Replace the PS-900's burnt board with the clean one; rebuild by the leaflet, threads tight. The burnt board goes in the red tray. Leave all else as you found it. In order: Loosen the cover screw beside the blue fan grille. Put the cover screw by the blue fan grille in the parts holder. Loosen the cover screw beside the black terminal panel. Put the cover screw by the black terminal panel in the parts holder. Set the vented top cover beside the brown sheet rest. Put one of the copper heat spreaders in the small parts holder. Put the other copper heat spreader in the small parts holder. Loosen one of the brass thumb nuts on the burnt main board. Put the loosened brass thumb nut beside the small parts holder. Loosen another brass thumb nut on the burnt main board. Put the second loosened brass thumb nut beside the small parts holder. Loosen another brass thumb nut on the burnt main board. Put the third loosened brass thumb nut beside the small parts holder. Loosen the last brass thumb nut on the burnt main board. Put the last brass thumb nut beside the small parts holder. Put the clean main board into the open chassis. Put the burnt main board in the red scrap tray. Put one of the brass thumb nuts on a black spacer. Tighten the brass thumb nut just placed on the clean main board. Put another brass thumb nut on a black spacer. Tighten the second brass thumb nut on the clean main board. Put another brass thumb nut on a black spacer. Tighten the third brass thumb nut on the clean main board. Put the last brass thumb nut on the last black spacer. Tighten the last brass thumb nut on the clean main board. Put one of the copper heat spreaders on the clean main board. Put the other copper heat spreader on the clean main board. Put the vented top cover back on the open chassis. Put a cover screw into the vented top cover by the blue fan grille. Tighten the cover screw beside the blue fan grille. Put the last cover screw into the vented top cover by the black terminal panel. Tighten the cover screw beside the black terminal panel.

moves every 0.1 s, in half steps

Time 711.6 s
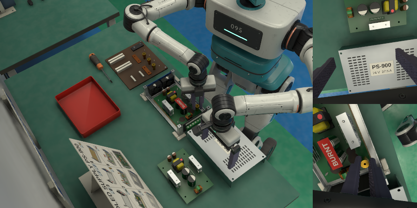C555 R519811463500600500598500518017e462729510 L532782396500600500443500582128e606716404

R500500500500384500500
R500500500500386500500
R500500500500386500500
R500500500500386500500
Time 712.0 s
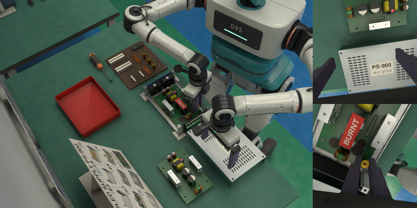C555 R519811463500600500550500587017e462731510 L532782396500600500443500582128e606716403

R500500500500384500500e500500500
R500502500500384500500
R500502500500386500500
R500502500500386500500
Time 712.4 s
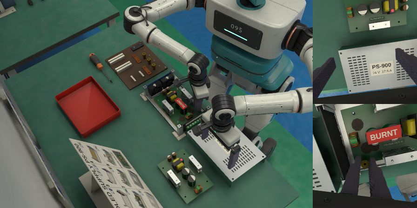C555 R519811463500600500466500594017e462732510 L532782396500600500443500582128e606716404

R500502500500384500500
R500502500500384500500e500500500
R500502500500386500500
R500502500500386500500
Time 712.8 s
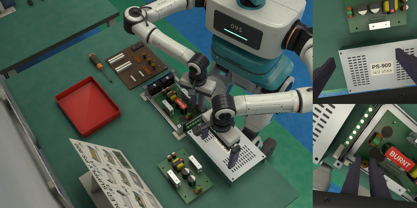C555 R519811463500600500406500535017e462732510 L532782396500600500443500582128e606716403

R500502500500386500500
R500502500500386500500
R500502500500384500500
R500502500500400500510
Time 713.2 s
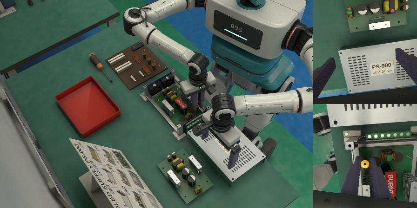C555 R519811463500600500412500453017e461733510 L532782396500600500443500582128e606716403

R500502500500484500507e502494499
R500502500500572500500
R500502500500612500500
R500500500500620500500
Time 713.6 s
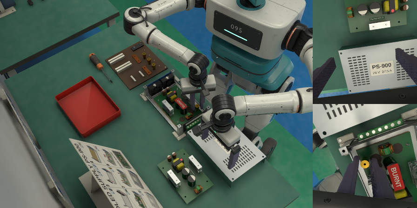C555 R519811463500600500400500500024e462733510 L532782396500600500443500582128e606716404

R500500500500620500500
R500500500500620500500
R500500500500618500500e500494500
R500500500499618498500
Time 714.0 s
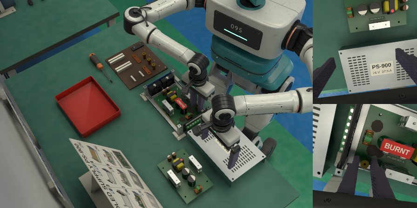C555 R519811463500600500438500578024e462732510 L532782396500600500443500582128e606716404

R500500500500620500500
R498500501500620500500e499492503
R499500498500618500500
R500500500500618500500
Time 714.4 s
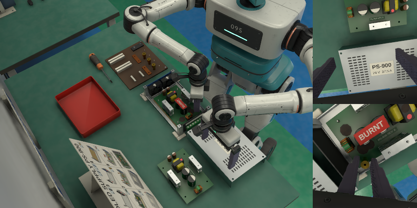C555 R518811463500600500523500597024e462731510 L532782396500600500443500582128e606716404

R500500500500620500500
R500500500500620500500
R500500500499618498500e501490502
R500500500500618500500
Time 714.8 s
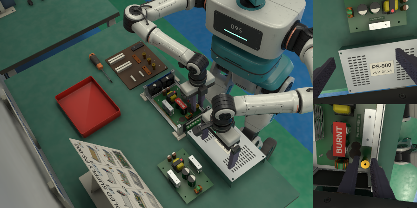C555 R518811463500600500585500553024e462730510 L532782396500600500443500582128e606716404

R500500500500620500500
R500500500500620500500
R500500500500618500500
R500500500500618500500
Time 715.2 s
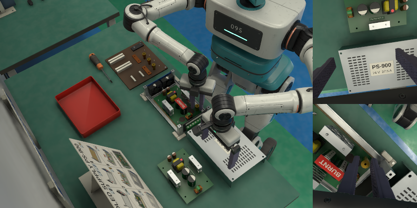C555 R518811463500600500590500456024e462729510 L532782396500600500443500582128e606716404

R500500500500620500500e504486498
R500500500500620500500
R500500500500618500500
R500500500500618500500
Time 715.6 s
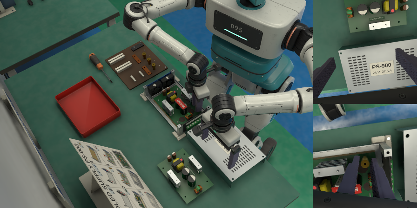C555 R518811463500600500521499402024e462727510 L532782396500600500443500582128e606716403

R500498500500620500500
R503500501500612500476
R501500502500570500500
R500500500
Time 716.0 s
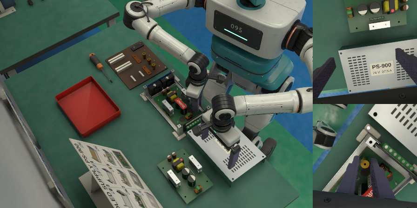C555 R519811463500600499458499409024e463726510 L532782396500600500443500582128e606716404

R500500500502504499500
R500500500
R500500500500500500500
hold
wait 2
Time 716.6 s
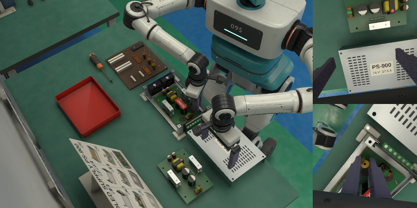C555 R519811463500600500457500410016e463726510 L532782396500600500443500582128e606716404

R500500500500450500500e502496499
R500500500500400500500
R500500500500382500500
R500500500500382500500
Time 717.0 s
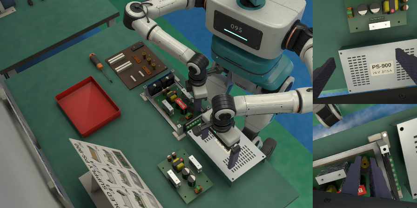C555 R519811463500600500515500401016e463726510 L532782396500600500443500582128e606716404

R500500500500382500500
R500500500500380500500
R500500500498380501500
R500500500498380501500e500502500
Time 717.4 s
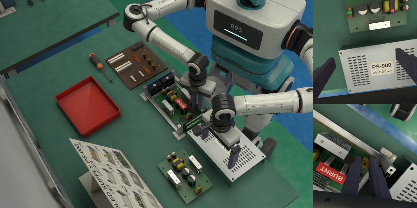C555 R519811463500600500587500450016e462729510 L532782396500600500443500582128e606716404

R500500500500380500500
R500500500500382500500
R498500501500382500500
R498500501500380500500
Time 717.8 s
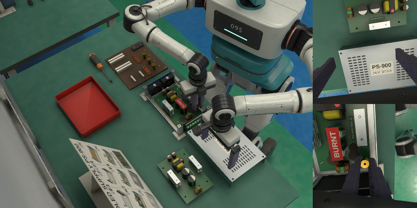C555 R519811463500600500593500537016e462730510 L532782396500600500443500582128e606716404

R498500501500380500500e502498499
R498502501500382500500
R498502501498382501500
R498502501498380501500
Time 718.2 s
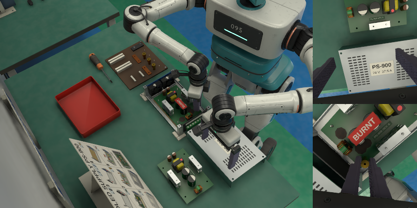C555 R519811463500600500518500598016e462731511 L532782396500600500443500582128e606716404

R498502501500380500500
R498502501500382500500
R498502501500382500500
R498502501500380500500e500502500
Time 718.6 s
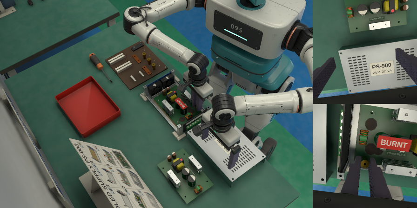C555 R519811463501600500434500575016e461732511 L532782396500600500443500582128e606716404

R498502501498380501500
R499502498498380501500
R499502498500380500500
R500502500500382500500
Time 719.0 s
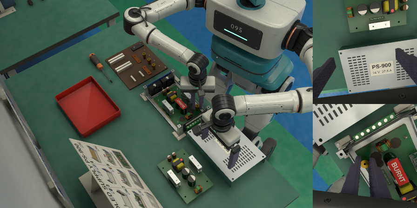C555 R519811463500600500400500495016e461733511 L532782396500600500443500582128e606716404

R500502500500382500500e500498500
R500502500498396501510
R500502500498480501508
R500502500500570500500
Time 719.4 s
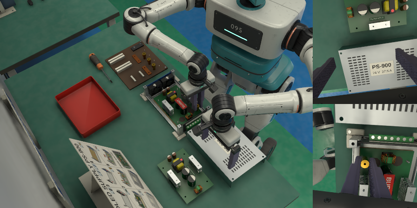C555 R519811463500600499414500450016e461733511 L532782396500600500443500582128e606716404

R500502500500612500500
R500502500500620500500
R500500500500620500500e500494500
R500500500500620500500
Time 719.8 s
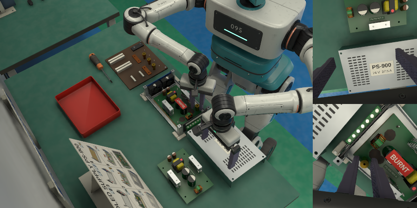C555 R518811463500600500410500544024e461733511 L532782396500600500443500582128e606716404

R502500499500620500500
R500500500499620498500e499492503
R500500500499618498500
R500498500500618500500
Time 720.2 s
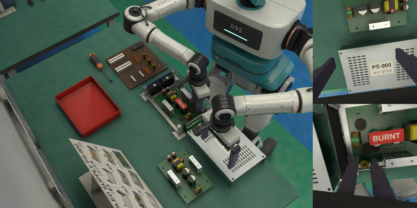C555 R518811463500600500478500598024e462731511 L532782396500600500443500582128e606716404

R500500500500620500500
R499500498499620498500
R500500500499618498500e499492503
R500500500500618500500
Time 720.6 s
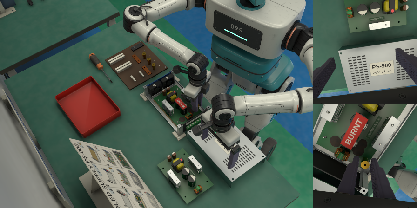C555 R518811463500600500563500578024e462731511 L532782396500600500443500582128e606716404

R502500499500620500500
R500500500500620500500
R500500500500618500500e502490499
R500500500500618500500
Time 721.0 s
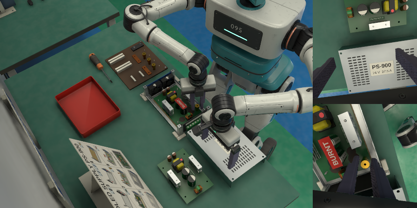C555 R518811463500600500600500499024e462729510 L532782396500600500443500582128e606716404

R500500500500620500500
R500500500500620500500
R500500500500618500500
R500500500500618500500e501486502
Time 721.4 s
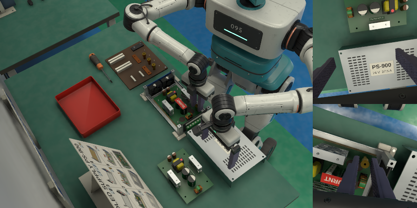C555 R519811463500600500562500421024e462728510 L532782396500600500443500582128e606716404

R500500500500620500500
R500500500500620500500
R500500500500618500500
R500500500500610500476
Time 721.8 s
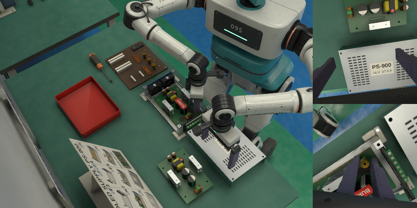C555 R518811463500600500478500403024e463726510 L532782396500600500443500582128e606716404

R500500500500570500500
R500500500500526500500
hold
hold
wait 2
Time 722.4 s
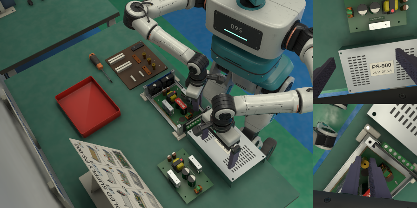C555 R519811463500600500457500409017e463726510 L532782396500600500443500582128e606716404

R500500500500450500500
R500500500500400500500
R500500500500382500500e498504501
R500500500500382500500
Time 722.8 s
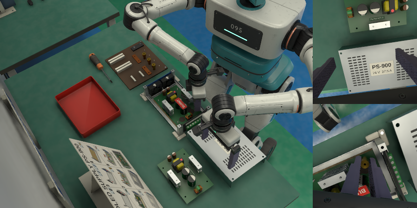C555 R519811463500600500504500400017e463727510 L532782396500600500443500582128e606716404

R500500500500382500500
R500500500500380500500
R500500500500380500500
R500500500500382500500e498502501
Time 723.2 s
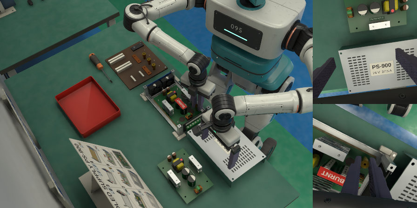C555 R519811463500600500587500450017e462729510 L532782396500600500443500582128e606716404

R500500500500382500500
R500500500500380500500
R500500500500380500500
R500500500500380500500
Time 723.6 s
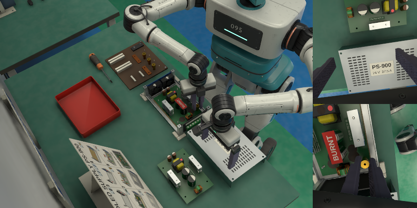C555 R519811463500600500597500526017e462730510 L532782396500600500443500582128e606716403

R498500501500380500500
R500500500500382500500e500500500
R500500500500382500500
R500500500500380500500
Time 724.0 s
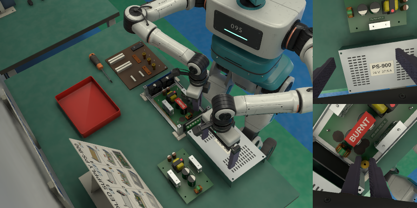C555 R519811463500600500540500592017e462731510 L532782396500600500443500582128e606716403

R500500500500380500500
R500500500500380500500
R498500501500380500500e497500504
R500500500500382500500
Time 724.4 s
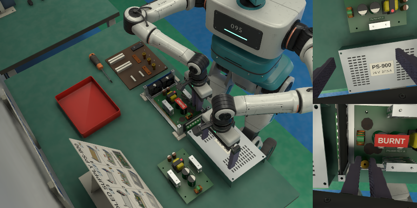C555 R519811463500600500452500588017e462732510 L532782396500600500443500582128e606716403

R500500500500382500500
R500500500500380500500
R500500500500380500500
R500500500500380500500e500500500
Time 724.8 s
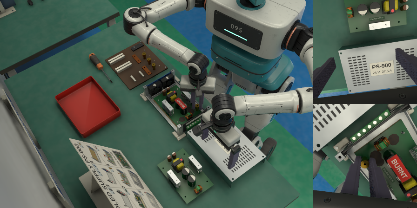C555 R519811463500600500402500517017e461733511 L532782396500600500443500582128e606716404

R500500500500382500500
R500500500500398500510
R500500500500480500507
R500500500500570500500
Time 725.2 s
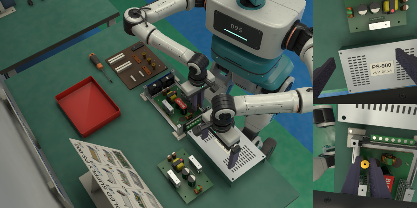C555 R519811463500600500413500450017e461734511 L532782396500600500443500582128e606716403

R500500500500612500500e502492499
R500500500500618500500
R500500500500618500500
R500500500500620500500
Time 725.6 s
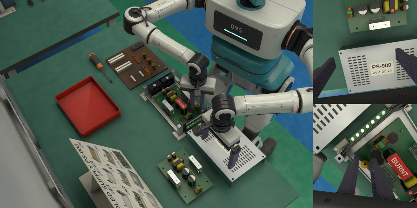C555 R519811463500600500406500533024e462733510 L532782396500600500443500582128e606716404

R500500500500620500500
R500500500499620498500e499492503
R500500500499618498500
R498500501500618500500
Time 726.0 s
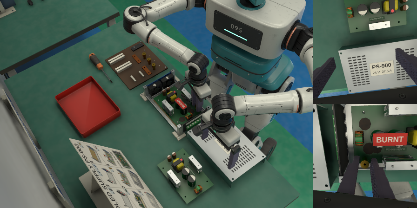C555 R519811463500600500468500595024e462731511 L532782396500600500443500582128e606716404

R500500500500620500500
R500500500500620500500
R500500500500618500500e502492499
R500500500500618500500
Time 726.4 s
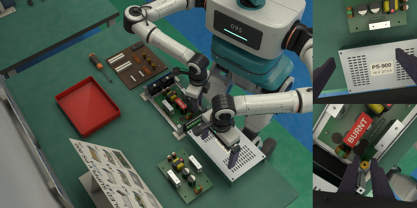C555 R518811463500600500544500590024e462731510 L532782396500600500443500582128e606716404

R502500499499620498500
R500500500499620498500
R500500500500618500500
R500500500500618500500e504488498
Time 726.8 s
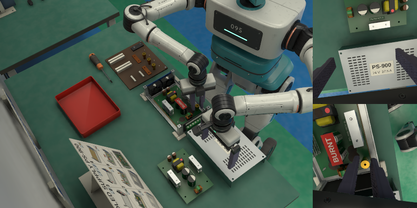C555 R519811463500600500599500510024e462730511 L532782396500600500443500582128e606716404

R500500500500620500500
R500500500500620500500
R500500500500618500500
R500500500500618500500
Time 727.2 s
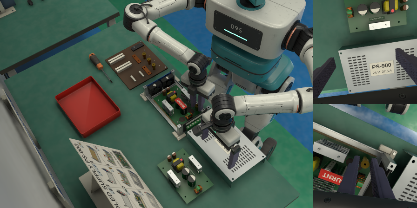C555 R518811463500600500570500429024e462728510 L532782396500600500443500582128e606716404

R500500500500620500500e504488498
R500500500500620500500
R500500500500618500500
R500500500500610500476
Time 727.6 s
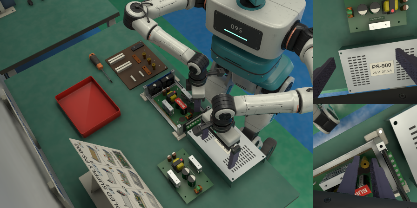C555 R518811463500600500499500400024e463726510 L532782396500600500443500582128e606716404

R500500500500570500500
R500500500500526500500
hold
hold
